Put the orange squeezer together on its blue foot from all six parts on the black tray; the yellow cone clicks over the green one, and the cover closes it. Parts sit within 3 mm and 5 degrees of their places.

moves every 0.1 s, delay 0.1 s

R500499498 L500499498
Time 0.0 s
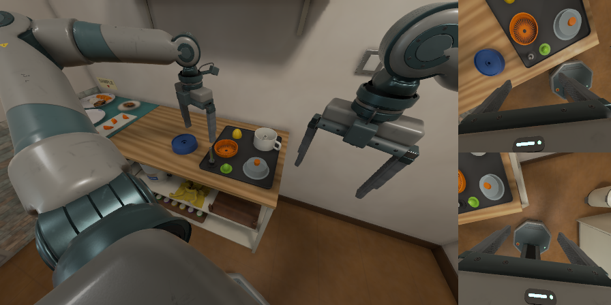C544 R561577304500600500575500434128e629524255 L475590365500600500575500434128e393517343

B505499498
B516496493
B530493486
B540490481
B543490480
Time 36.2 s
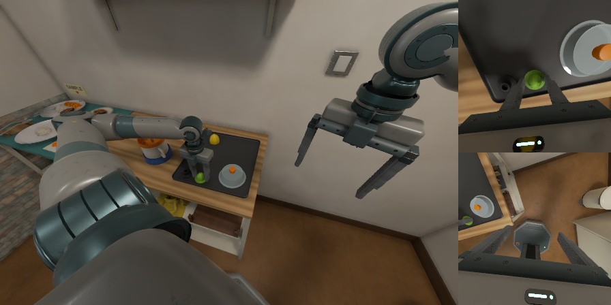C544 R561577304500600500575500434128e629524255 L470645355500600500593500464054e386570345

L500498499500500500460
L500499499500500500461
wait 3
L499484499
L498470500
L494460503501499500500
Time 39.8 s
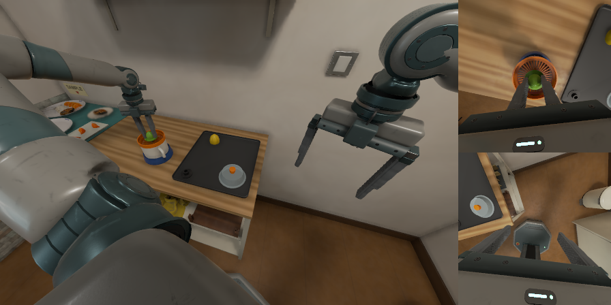C544 R561577304500600500575500434128e630524255 L408616395500600500600500509034e377515322

L501504498
L500503498
L500503499
L500503499
L500499499
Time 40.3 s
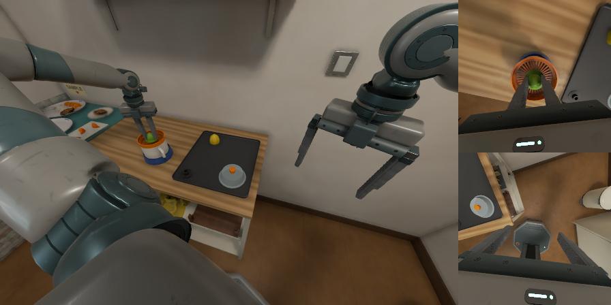C544 R561577304500600500575500434128e630524255 L408618395500600500600500509034e377515323

hold
hold
hold
hold
hold
hold
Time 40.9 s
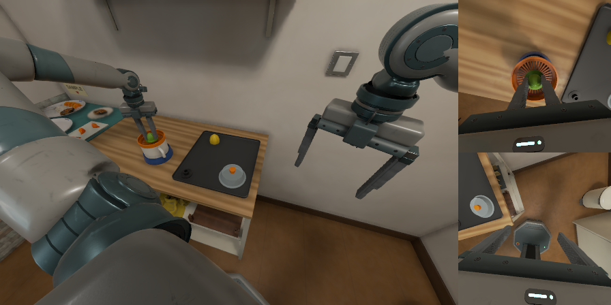C544 R561577304500600500575500434128e630524255 L408618395500600500600500509034e377515323

L500497498
L500495498
L500493498501503500500
L500494499501516500500
L500496499500526500500
L500500499500524500500
L500503499
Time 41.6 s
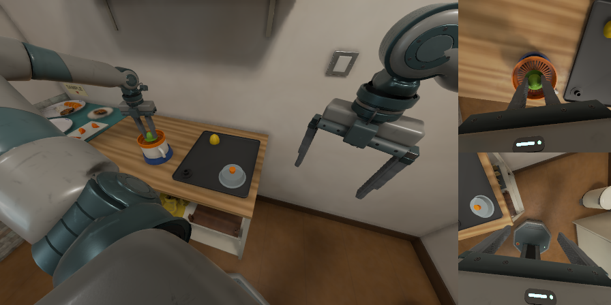C544 R561577304500600500575500434128e630524255 L408617395500600500600500496034e376516322

L499504499
L500503498
L500502498
L500503498
L500504499
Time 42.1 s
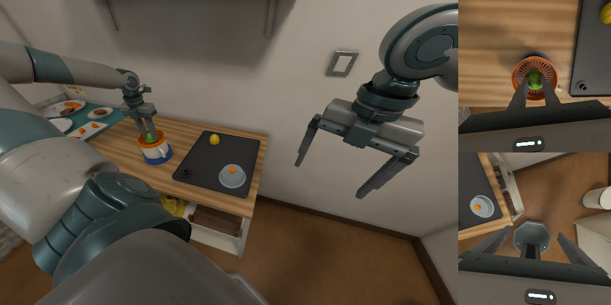C544 R561577304500600500575500434128e630524255 L408618395500600500599500484034e376517322

L500499499
hold
hold
hold
hold
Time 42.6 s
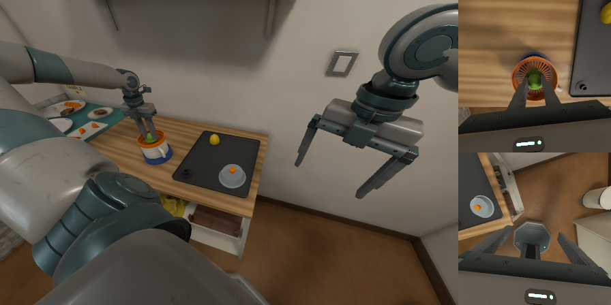C544 R561577304500600500575500434128e630524256 L408618395500600500599500484034e376517323

hold
L500498498
L500496498
L500494499
L500493499500506500500
L500494499500519500500
L500497498500527500500
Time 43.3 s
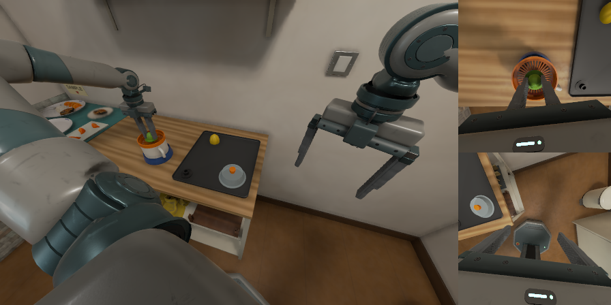C544 R561577304500600500575500434128e630524255 L408617395500600500599500483034e376517322

L500501498500522500500
L500503499500512500500
L500504499
L500503499
L500503499
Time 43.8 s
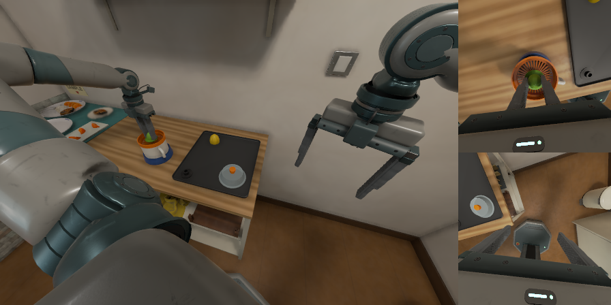C544 R561577304500600500575500434128e630524255 L408618395500600500591499459034e375519322

L500503499
L500504499
L500505498
L500506498
L500506498
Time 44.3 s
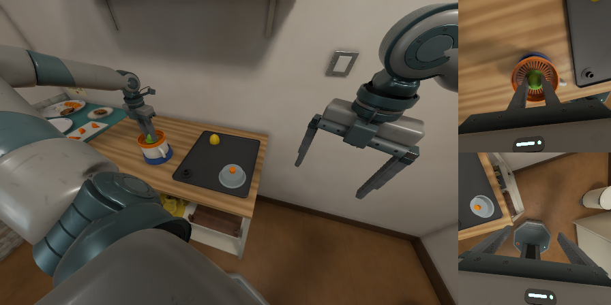C544 R561577304500600500575500434128e630524255 L408620395500600500591500459034e375519323

L500504499
hold
L500499499
hold
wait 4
L500499498500500500516
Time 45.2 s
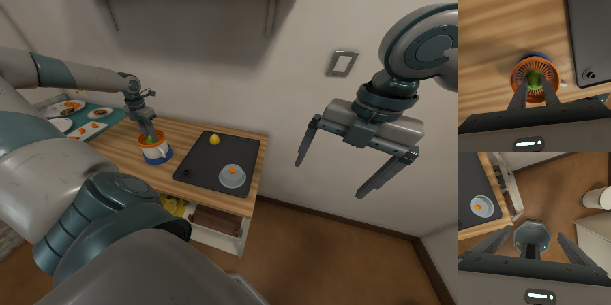C544 R561577304500600500575500434128e630524255 L408621395500600500591500459034e375520323

hold
hold
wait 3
L501485499
L502470500
L508453502
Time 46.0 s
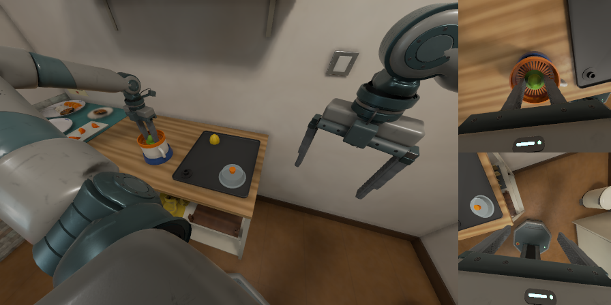C544 R561577304500600500575500434128e630524255 L408621394500600499591499459050e375520323

L517447505
L532453510
L546465516500500500526
L556482520
L560495522e520529543
